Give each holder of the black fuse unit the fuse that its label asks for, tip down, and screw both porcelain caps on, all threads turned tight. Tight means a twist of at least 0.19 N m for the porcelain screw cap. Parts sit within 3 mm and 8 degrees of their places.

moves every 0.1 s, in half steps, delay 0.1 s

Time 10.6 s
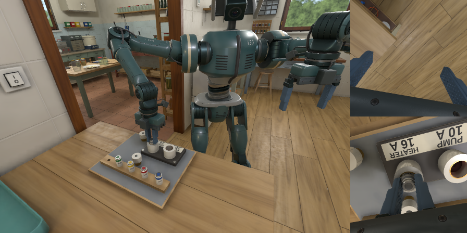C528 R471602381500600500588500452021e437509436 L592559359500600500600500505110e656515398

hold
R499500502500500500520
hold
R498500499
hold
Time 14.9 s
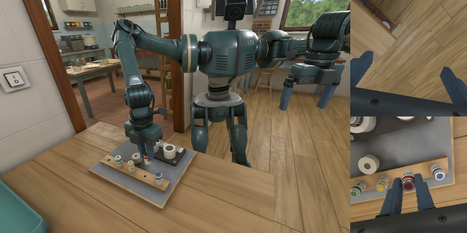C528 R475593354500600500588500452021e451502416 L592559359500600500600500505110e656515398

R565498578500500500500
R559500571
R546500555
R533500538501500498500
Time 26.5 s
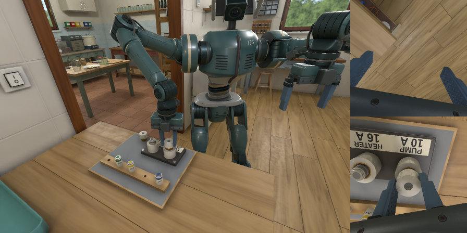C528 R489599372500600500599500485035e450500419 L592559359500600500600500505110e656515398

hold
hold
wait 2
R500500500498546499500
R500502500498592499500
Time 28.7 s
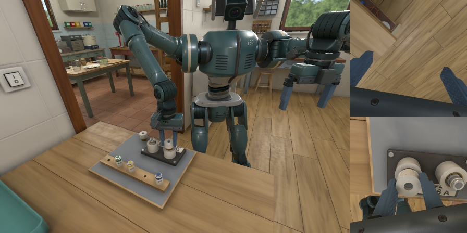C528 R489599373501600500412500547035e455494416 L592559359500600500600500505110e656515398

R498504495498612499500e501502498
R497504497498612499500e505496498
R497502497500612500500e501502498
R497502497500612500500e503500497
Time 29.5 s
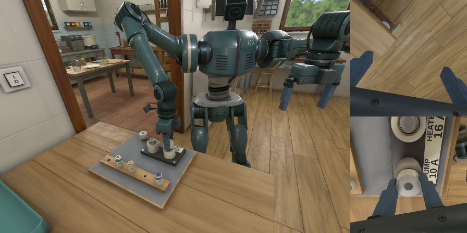C528 R489600372501600500541500591035e459491415 L592559359500600500600500505110e656515398

hold
hold
R498500499499498502510
R498500499499490502500e492506504
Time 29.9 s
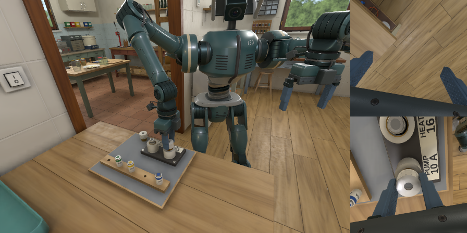C528 R489600372500600500544500590039e459490415 L592559359500600500600500505110e656515398

R500500500500452500500
R500500500500414500500
R500500500500394500500
R500500500499390502500
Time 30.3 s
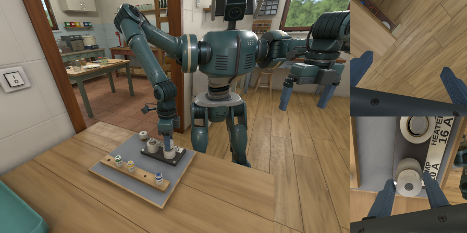C528 R489600372500600500481500598045e455494416 L592559359500600500600500505110e656515398

R500500500499388502500
R500500500502388501500
R500500500502388501500
R500500500500388500500e482522508
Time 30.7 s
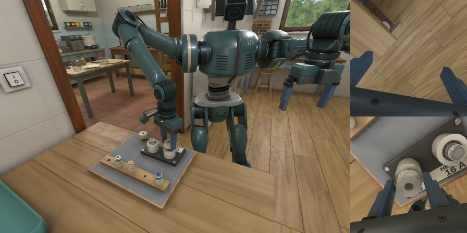C528 R489600372500600500420500561045e452498418 L592559359500600500600500505110e656515398

R500502500500388500500
R500500500500388500500
R500500500502388501500
R500500500502388501500
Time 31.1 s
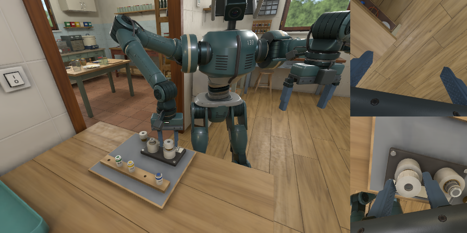C528 R489600372500600500402500482045e449501419 L592559359500600500600500505110e656515398

R500500500500388500500e490516505
R500500500500388500500
R499502502500388500500
R500500500500386500500
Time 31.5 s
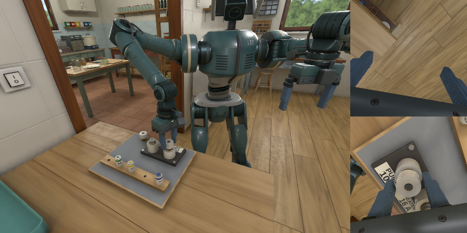C528 R489600372500600500448500415045e447504420 L592559359500600500600500505110e656515398

R500500500502388501500e492514504
R500500500502388501500
R500500500500390500500
R501500498500390500500
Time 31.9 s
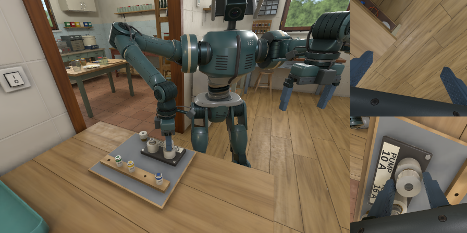C528 R489600372500600500528500404045e446506421 L592559359500600500600500505110e656515398

R500500500500388500500
R500500500500388500500
R500500500502388501500e503492497
R500500500502386501500
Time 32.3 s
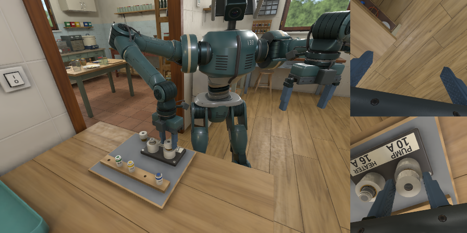C528 R489600372500600500590500457045e446506420 L592559359500600500600500505110e656515398

R500500500500388500500
R500500500500396500500
R500500500500434500500
hold
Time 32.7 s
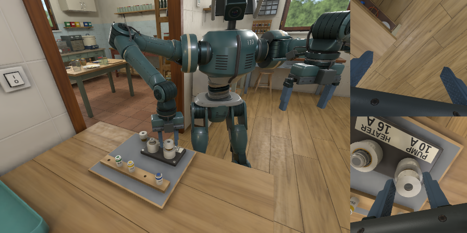C528 R489600372500600500597500525045e446507421 L592559359500600500600500505110e656515398

hold
R500500500499500502460
R500500500499500502460
R500500500500500500461
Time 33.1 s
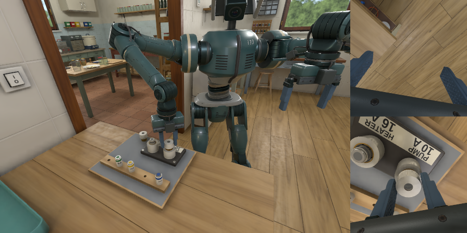C528 R489600372500600500596500527035e446507420 L592559359500600500600500505110e656515398

hold
R500500500500508500500
R500500500500546500500
R500502500500588500500
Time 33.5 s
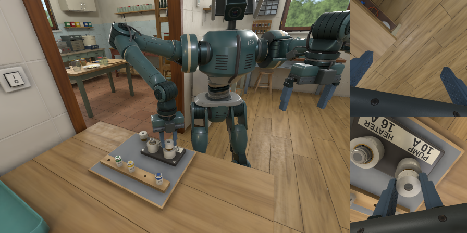C528 R489600372500600500599500513035e446506420 L592559359500600500600500505110e656515398

R500502500500608500500e503498497
R500504500498612499500
R500504500498612499500
R500504500498612499500
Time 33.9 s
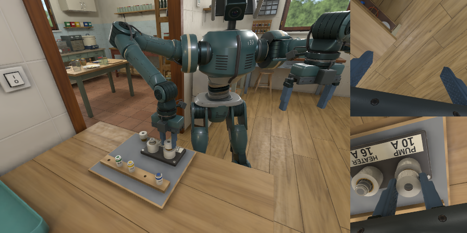C528 R489600372499600500570500429035e447505420 L592559359500600500600500505110e656515398

R500504500498612499500
R500504500498614499500
R500504500498614499500
R500504500498612499500
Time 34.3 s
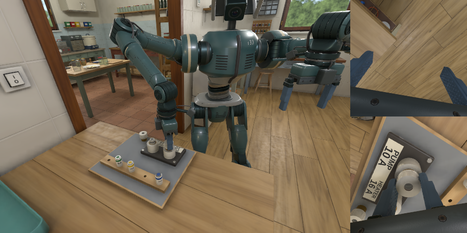C528 R489600372500600501493501400035e449502419 L592559359500600500600500505110e656515398

R501504498496612499500e505494498
R501504498496612499500
R501504498498612499500
R501504498497612501500
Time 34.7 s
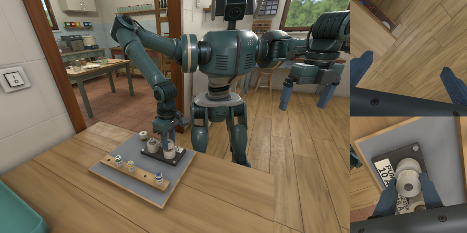C528 R489600372500600501429501430035e451500418 L592559359500600500600500505110e656515398

R501504498497612501500
R501504498497612501500
R501504498497612501500
R501504498497612501500
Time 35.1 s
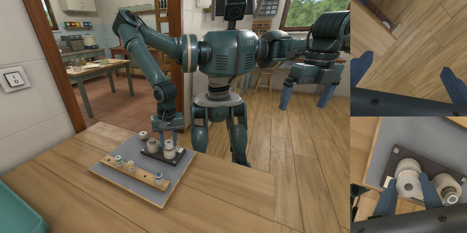C528 R489600372500600500400500506035e454496416 L592559359500600500600500505110e656515398

R501504498497612501500e515486493
R501504498500612500500e503500497
R501504498500614500500e501500496
R501504498498612499500e498502499
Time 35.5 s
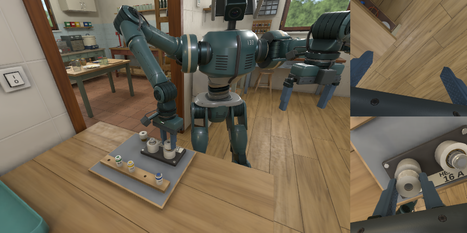C528 R489600372500600500438500579035e456494416 L592559359500600500600500505110e656515398

R501502498498610499500e500500500
R501502498500612500500e497504501
R501500498498614499500
R501500498498606499500
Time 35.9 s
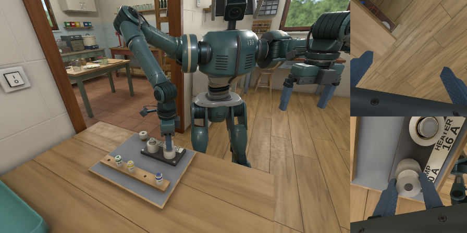C528 R489601372500600500526500596035e456494416 L592559359500600500600500505110e656515398

R501500498500566500500
R501498498498524499500
hold
hold
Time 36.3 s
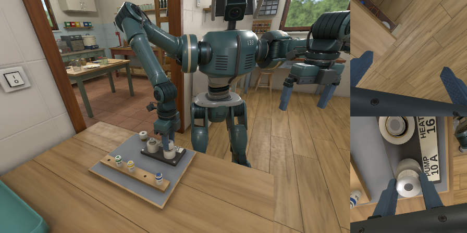C528 R489601372500600500545500589035e458492415 L592559359500600500600500505110e656515398

R501498498499498502510
R501498498499488502500
R499500502500452500500e482514508
R499502502500414500500
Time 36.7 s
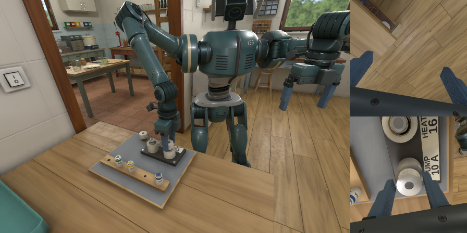C528 R489600372500600500522500598045e457493415 L592559359500600500600500505110e656515398

R497502501500394500500
R500500500500388500500
R500500500500388500500
R500500500500388500500
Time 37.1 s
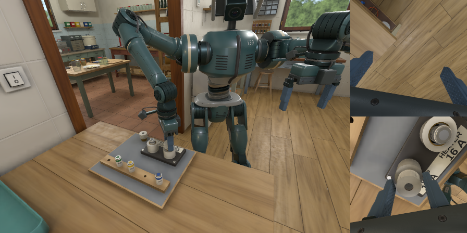C528 R489600372500600500443501582045e453497417 L592559359500600500600500505110e656515398

R500502500502390501500e483520506
R500500500501390503500
R500500500500388500500
R500500500500386500500
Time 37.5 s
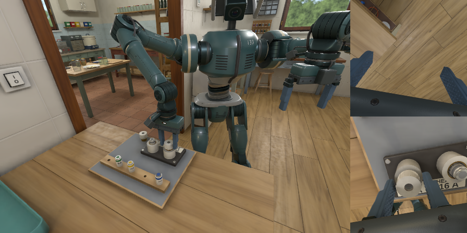C528 R489600372500600500401500513045e450501418 L592559359500600500600500505110e656515398

R500500500500388500500
R500500500500388500500e490516505
R500500500502388501500
R499502502502388501500
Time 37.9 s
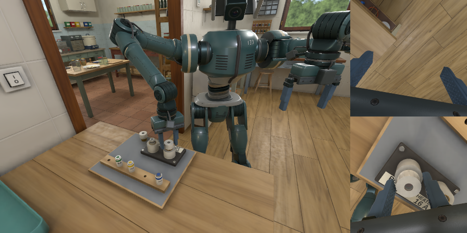C528 R489600372500600500424500435045e448504419 L592559359500600500600500505110e656515398

R500500500500388500500
R500500500500388500500e492514505
R500500500500388500500
R500500500500388500500
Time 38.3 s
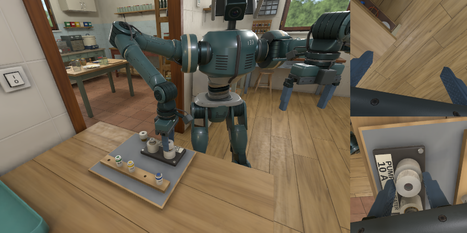C528 R489600372500600500486500401045e446506420 L592559359500600500600500505110e656515398

R500500500502386501500
R500500500502386501500
R500500500500388500500e503496499
R500500500500388500500
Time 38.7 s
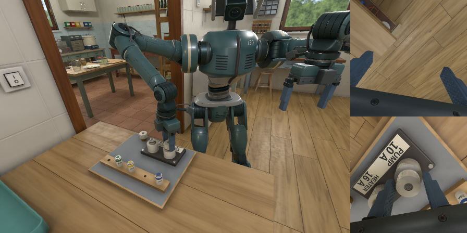C528 R489600372500600500572500431045e446506420 L592559359500600500600500505110e656515398

R500500500500386500500
R500500500500386500500
R500500500500388500500
R500500500501398503500
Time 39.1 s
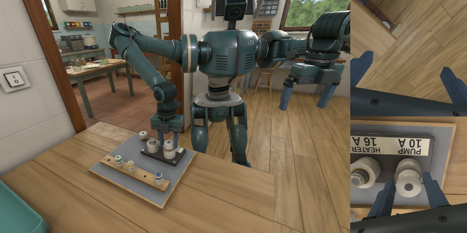C528 R489600372501600500600499498045e446507421 L592559359500600500600500505110e656515398

R500500500501436503500
R500500500500476500500
hold
R500500500500500500460
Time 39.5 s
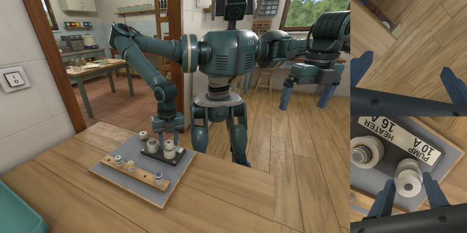C528 R489600372500600500596500526045e446507420 L592559359500600500600500505110e656515398

R500500500500500500460
R500500500500500500460
R500500500500500500464
R500500500500508500500
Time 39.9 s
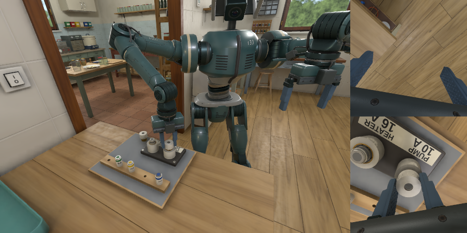C528 R489600372500600500596500526035e446507420 L592559359500600500600500505110e656515398

R500502500500546500500
R500502500500588500500e501500498
R500504500498608499500
R500504500498612499500
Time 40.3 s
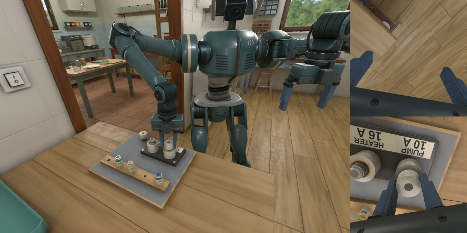C528 R489600372500600500596500473035e446507420 L592559359500600500600500505110e656515398

R500504500498612499500
R500506500498612499500
R500506500499614497500
R500506500499612497500
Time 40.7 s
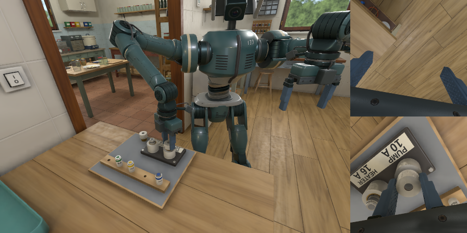C528 R489601372500600500544500410035e448504419 L592559359500600500600500505110e656515398

R500506500498612499500e506496496
R500506500498612499500
R500506500498614499500
R500506500498614499500
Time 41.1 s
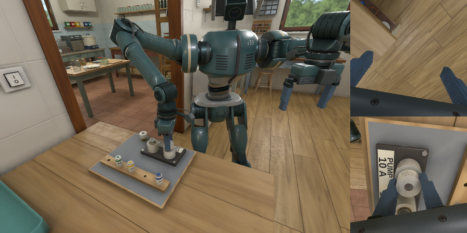C528 R489601372500600500463500407035e449502418 L592559359500600500600500505110e656515398

R500506500498612499500
R500506500498612499500
R500506500498612499500
R500506500498612499500
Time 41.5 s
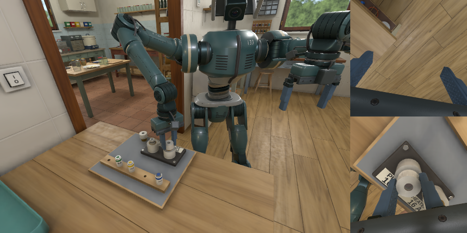C528 R489601372500600500406500466035e452499417 L592559359500600500600500505110e656515398

R500506500497612501500e514486492
R500504500500612500500
R500504500500612500500
R500504500500612500500
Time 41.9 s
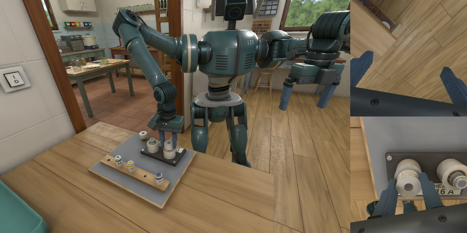C528 R489601372500600500412500547035e455495416 L592559359500600500600500505110e656515398

R500504500500612500500e506496496
R500504500500612500500e501502498
R500502500498612499500e496506500
R501502498498612499500
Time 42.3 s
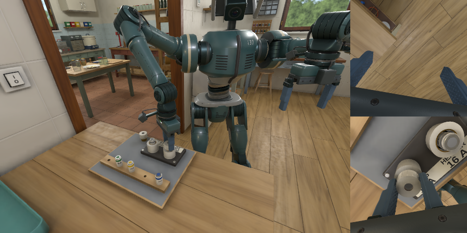C528 R489601372500600500475500597035e456495415 L592559359500600500600500505110e656515398

R501500498498612499500
R501500498498606499500
R501500498498566499500
hold
